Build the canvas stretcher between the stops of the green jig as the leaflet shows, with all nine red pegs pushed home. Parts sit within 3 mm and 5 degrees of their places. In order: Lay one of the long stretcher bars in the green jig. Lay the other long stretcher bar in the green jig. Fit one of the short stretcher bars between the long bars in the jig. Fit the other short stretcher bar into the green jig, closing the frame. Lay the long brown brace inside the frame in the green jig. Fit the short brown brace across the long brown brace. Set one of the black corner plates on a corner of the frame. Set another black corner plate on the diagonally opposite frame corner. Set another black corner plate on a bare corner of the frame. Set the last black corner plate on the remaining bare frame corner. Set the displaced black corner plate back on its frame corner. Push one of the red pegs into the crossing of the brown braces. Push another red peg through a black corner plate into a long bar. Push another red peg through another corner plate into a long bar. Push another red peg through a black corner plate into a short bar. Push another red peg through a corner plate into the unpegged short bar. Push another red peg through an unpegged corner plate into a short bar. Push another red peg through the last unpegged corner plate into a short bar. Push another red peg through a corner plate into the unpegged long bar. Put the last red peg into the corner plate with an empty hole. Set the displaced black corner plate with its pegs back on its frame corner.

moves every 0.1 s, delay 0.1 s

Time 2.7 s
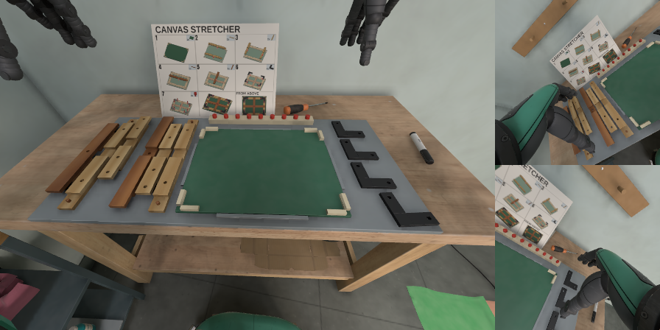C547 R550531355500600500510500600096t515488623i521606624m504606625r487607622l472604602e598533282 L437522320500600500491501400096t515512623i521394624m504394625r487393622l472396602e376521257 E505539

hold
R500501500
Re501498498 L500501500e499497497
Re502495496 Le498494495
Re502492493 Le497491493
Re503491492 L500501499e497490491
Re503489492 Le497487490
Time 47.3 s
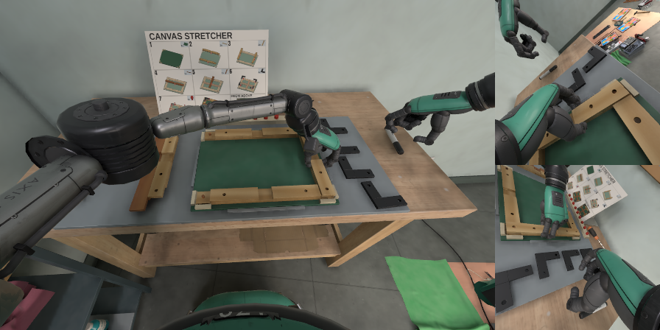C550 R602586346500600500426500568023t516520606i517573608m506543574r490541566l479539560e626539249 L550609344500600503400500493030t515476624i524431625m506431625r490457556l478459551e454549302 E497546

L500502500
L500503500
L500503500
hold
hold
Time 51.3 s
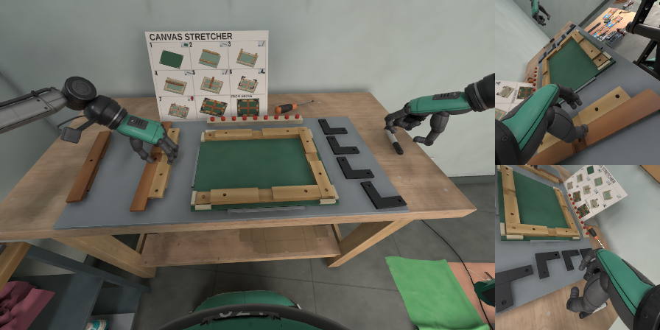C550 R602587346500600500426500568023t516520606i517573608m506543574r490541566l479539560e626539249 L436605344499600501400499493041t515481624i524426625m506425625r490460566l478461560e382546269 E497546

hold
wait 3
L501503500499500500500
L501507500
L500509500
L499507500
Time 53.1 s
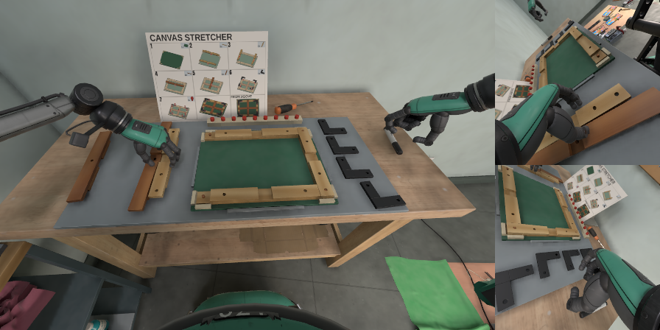C550 R602587346500600500426500568023t516520606i517573608m506543574r490541566l479539560e626539250 L436609345497600501400497493044t516485625i524426625m506425625r490460566l478461560e383547271 E497546

Lt499495500
Lt499494500
L499512499
L499506499t499493499
L499498499
L500492500t500493499
L500487500
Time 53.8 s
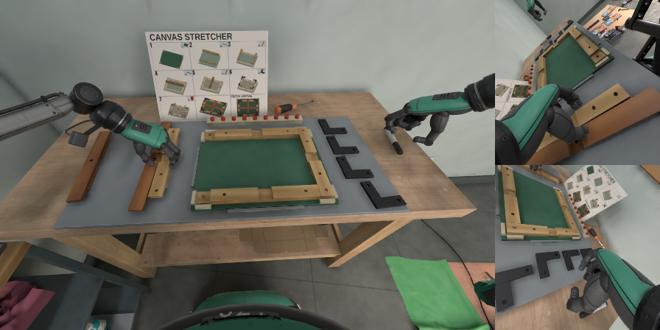C550 R602586346500600500426500568023t516520606i517573608m506543574r490541566l479539560e626539249 L436608343498600500400498493039t515479624i524426625m506425625r490460566l478461560e383547269 E497546

L501490499t500502500
Lt500503501
Lt500503501
hold
hold
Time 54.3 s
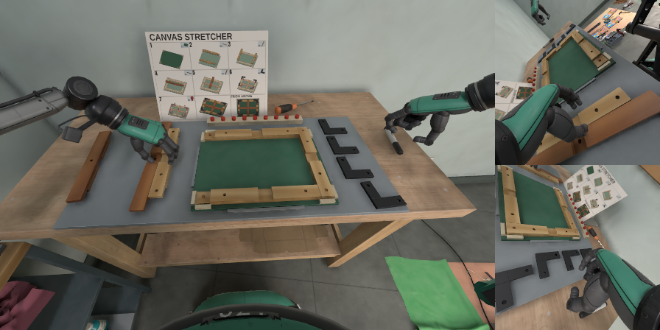C550 R602586346500600500426500568023t516520606i517573608m506543574r490541566l479539560e626539249 L436605344499600500400499493040t515481625i524426625m506425625r490460566l478461560e382546269 E497546

hold
hold
hold
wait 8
L499504500
L499508500
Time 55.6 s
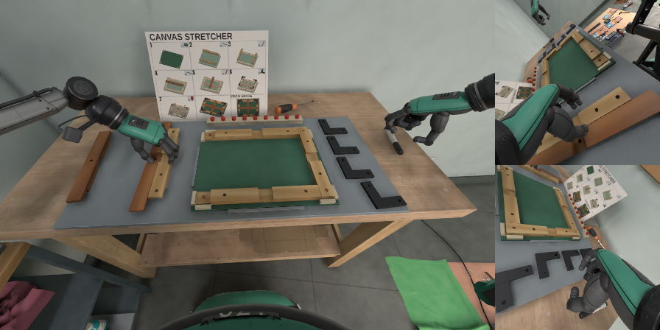C550 R602586346500600500426500568023t516520606i517573608m506543574r490541566l479539560e626539249 L436606344499600500400499493040t515481625i524426625m506425625r490460566l478461560e382547269 E497546

L499509500
L499507500
L497504500
L495502500
L497502499t500501500e499497500
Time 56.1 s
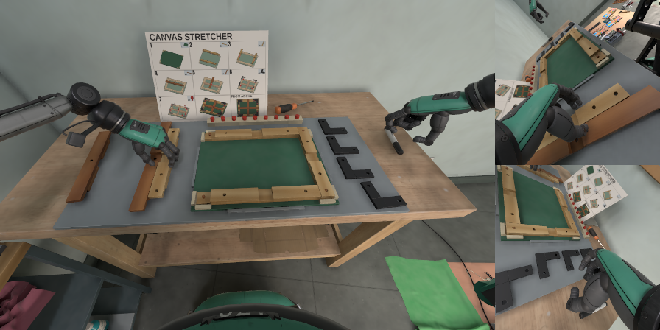C550 R602586346500600500426500568023t516520606i517573608m506543574r490541566l479539560e626539249 L435608344499600500400499493039t515480624i524426625m506425625r490460566l478461560e382548269 E497546

L501503500t500503500
L502505500
L501508500t500503500
L501511499
L500514499
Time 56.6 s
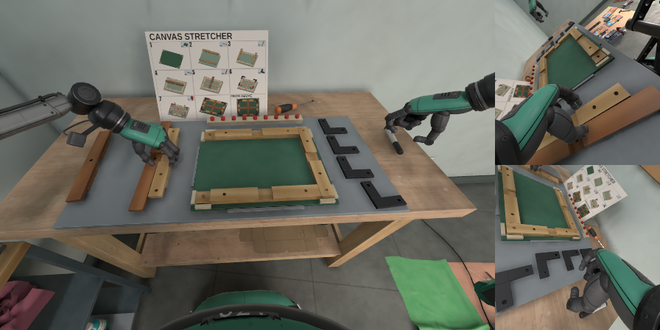C550 R602586346500600500426500568023t516520606i517573608m506543574r490541566l479539560e626539249 L435608344499600500400499493041t515482624i524426625m506425625r490460566l478461560e382547270 E497546

hold
L499514499
Lt500499501
Lt499498501
L498512499
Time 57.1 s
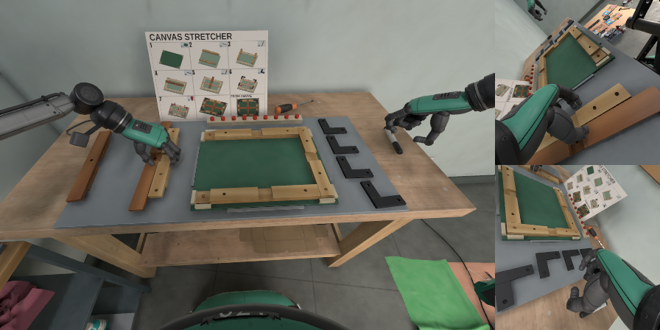C550 R602586346500600500426500568023t516520606i517573608m506543574r490541566l479539560e626539250 L436609345497600501400497493043t516483624i524426625m506425625r490460566l478461560e383547271 E497546

L498506499t499497501
L498498499
L499492499
L500488500
L501491499
L501496499t500501499
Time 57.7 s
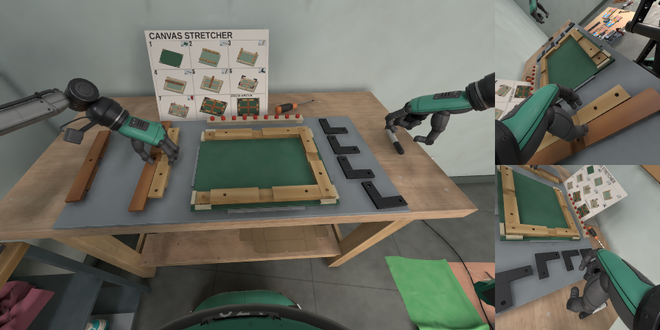C550 R602586346500600500426500568023t516520606i517573608m506543574r490541566l479539560e626539249 L436605344499600500400499493040t515481625i524426625m506425625r490460566l478461560e382546269 E497546

hold
hold
hold
hold
hold
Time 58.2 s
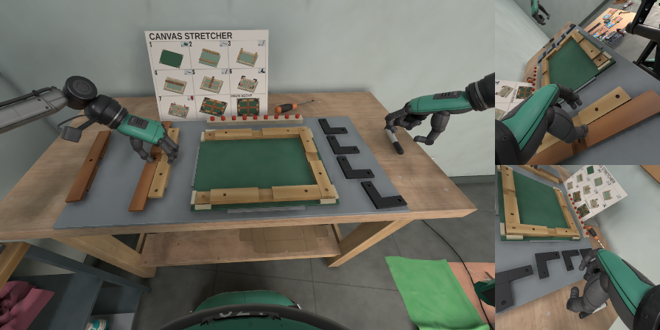C550 R602586346500600500426500568023t516520606i517573608m506543574r490541566l479539560e626539249 L436605344499600500400499493041t515482624i524426625m506425625r490460566l478461560e382546269 E497546

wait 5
L500499499
hold
hold
L500500500
hold
hold
L500504500
L500508500500500499500
L500509500
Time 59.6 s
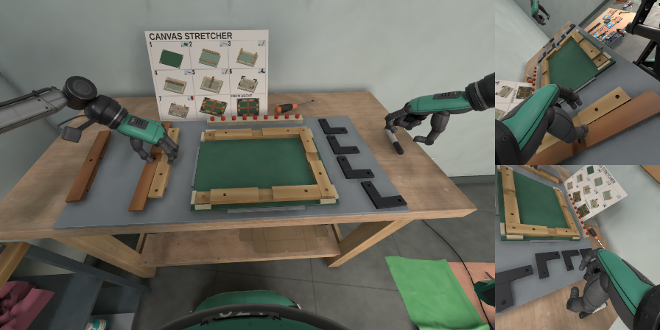C550 R602586346500600500426500568023t516520606i517573608m506543574r490541566l479539560e626539249 L436606343499600500400499493041t515482624i524426625m506425625r490460566l478461560e382547269 E497546

L500507501
L497504501
L495502500
L497502499t500500501
L501503499t500501501
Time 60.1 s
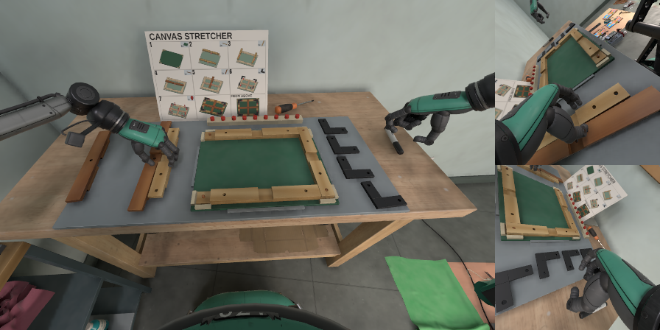C550 R602586346500600500426500568023t516520606i517573608m506543574r490541566l479539560e626539249 L435608344500600500400500493040t515480624i524426625m506425625r490460566l478461560e382547269 E497546

L502506500t500502501
L501509500
L501512499
L501515499
hold
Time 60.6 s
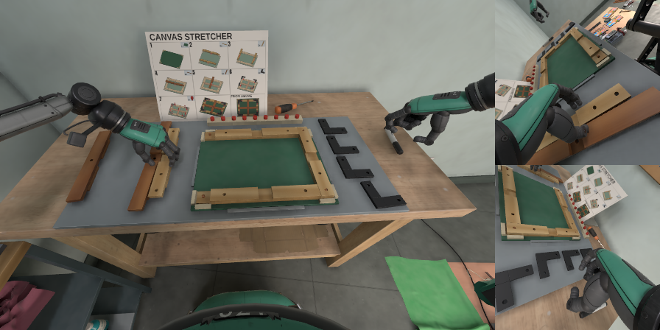C550 R602586346500600500426500568023t516520606i517573608m506543574r490541566l479539560e626539250 L436608345499600501400499493043t515483624i524426625m506425625r490460566l478461560e383548270 E497546

hold
L498515499t499497500
hold
L498514498t499496500
L498511498499500495500t498496501
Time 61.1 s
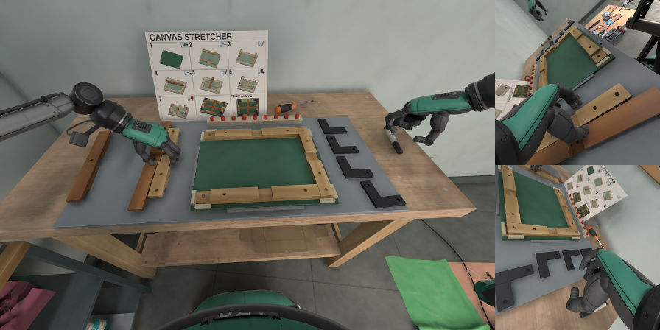C550 R602586346500600500426500568023t516520606i517573608m506543574r490541566l479539560e626539250 L436608345498600501400498493043t515483624i524426625m506425625r490460566l478461560e383547271 E497546

L498508499500500492500
L497505499500500491500t499496501
L497504499500501491500t499496500
L495504499t499496500e498501496
L493505499e499499499
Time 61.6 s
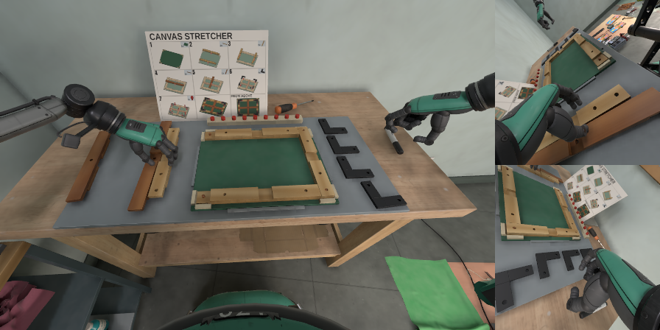C550 R602586346500600500426500568023t516520606i517573608m506543574r490541566l479539560e626539249 L435607344508600501401508493040t515480625i524426625m506425625r490460566l478461560e382548268 E497546

L492505499
L492505499t499501500
L491505499t499504500
L490504500t499507500
Lt499510501
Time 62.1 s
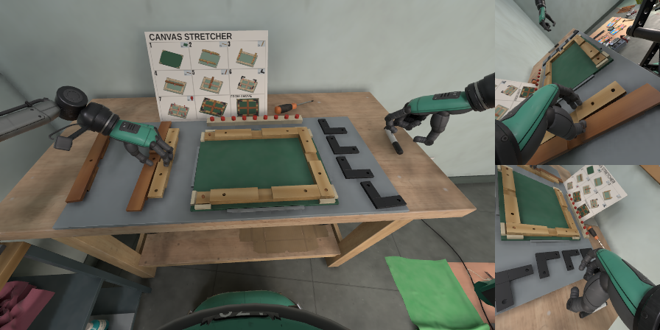C550 R602586346500600500426500568023t516520606i517573608m506543574r490541566l479539560e626539249 L431608344509600501401509493033t515473623i524426625m506425625r490460566l478461560e381548267 E497546

L496504499t499511501
Lt500511501
Lt500512501
Lt500512501
Lt500511501
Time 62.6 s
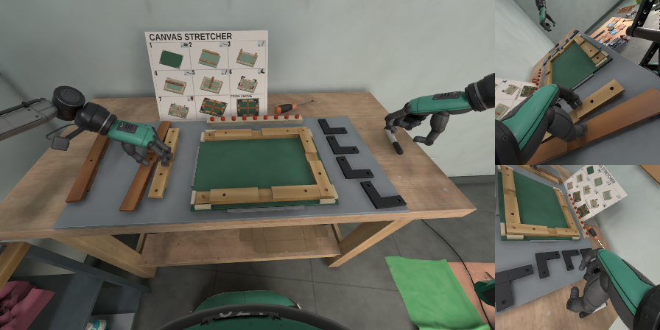C550 R602586346500600500426500568023t516520606i517573608m506543574r490541566l479539560e626539249 L430608344509600501401509493039t514479624i524426625m506425625r490460566l478461560e381548267 E497546

L498503499t500510501
L500499499
L502495500499500501500t501508501
L507496501500500503500t501504501
L513498501500500505500t501495500
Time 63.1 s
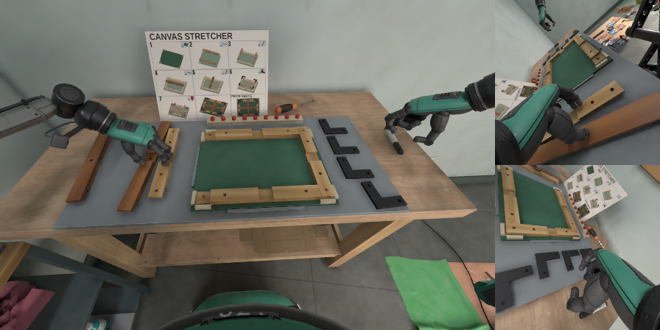C550 R602586346500600500426500568023t516520606i517573608m506543574r490541566l479539560e626539249 L432607343507600500400507493049t515489625i524426625m506425625r490460566l478461560e381547267 E497546

L515502500500500505500t500492500
L513505500500500505500t500493499
L507509500
L502511500
L499511500
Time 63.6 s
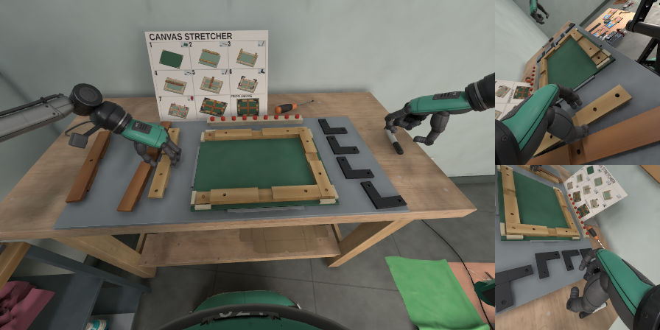C550 R602586346500600500426500568023t516520606i517573608m506543574r490541566l479539560e626539249 L437610344500600500400500493041t515482624i524426625m506425625r490460566l478461560e383548269 E497546

L499508500
L500504500
hold
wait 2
Lt500496500i500505500m500505500
hold
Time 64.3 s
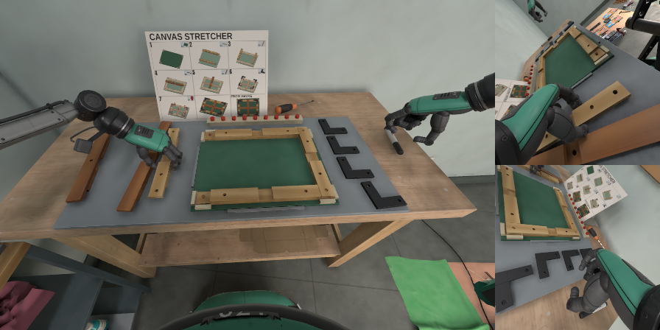C550 R602586346500600500426500568023t516520606i517573608m506543574r490541566l479539560e626539249 L437612344500600500400500493041t515481624i524426625m506425625r490460566l478461560e383549270 E497546

Lm500505500
Lt499500500i500505500m500505500
Li500501500m500501500
Lt501489498i499504499m500504498r500500498l501499499
Lt502477495i499508498m500508497r500500497l501500497
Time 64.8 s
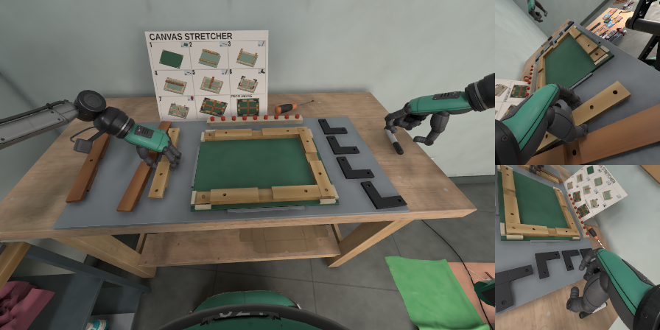C550 R602586346500600500426500568023t516520606i517573608m506543574r490541566l479539560e626539249 L437612344500600500400500493033t515479624i524431625m506431625r490460566l479461560e383549270 E497546

Lt503470491i498512496m500512495l501500497
L500498500t503473491i499513496r500500497l501500497
L500494500t502472491i498515496m499515495r500500497l501500497
L501484499
L503471499r500500497l500500498e497487499
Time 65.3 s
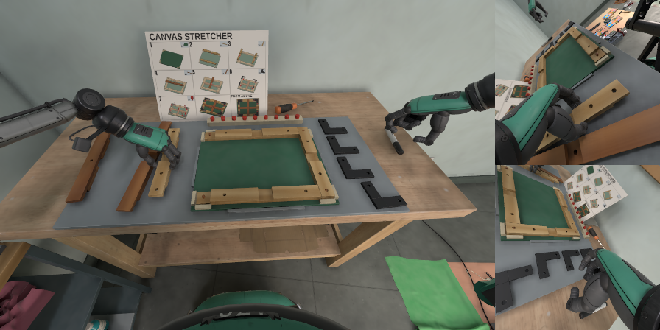C550 R602586346500600500426500568023t516520606i517573608m506543574r490541566l479539560e626539249 L437609344500600500400500493030t515477624i523431625m506431625r490460561l479461555e383548269 E497546

L514467498i499515496l500500498
L532473495
L547484492501501501500r500499497l500499498
L552493492
L549500493502501500500
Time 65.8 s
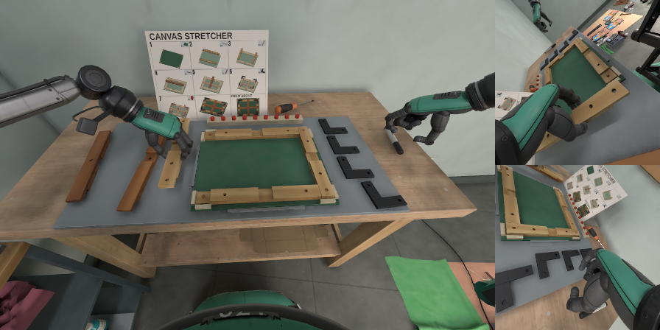C550 R602586346500600500426500568023t516520606i517573608m506543574r490541566l479539560e626539249 L454598341499600502400499494030t515477624i524432625m506432625r490459557l479460552e385544273 E497546

L541506493e511501514
L529511495501501499500t503472491i498514496r499499499l500499499
L516515497
L507514498
Lr500498499l500499500
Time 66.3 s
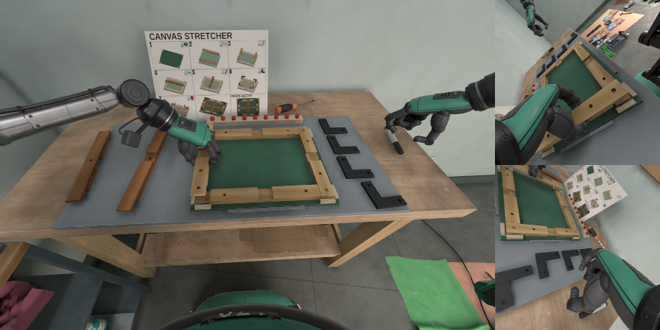C550 R602586346500600500426500568023t516520606i517573608m506543574r490541566l479539560e626539249 L468604339500600503400500495030t515477624i524431625m506432625r490458556l478459551e389546278 E497546

L500501500
hold
hold
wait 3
L500503500501500500500
L500506500502500500500
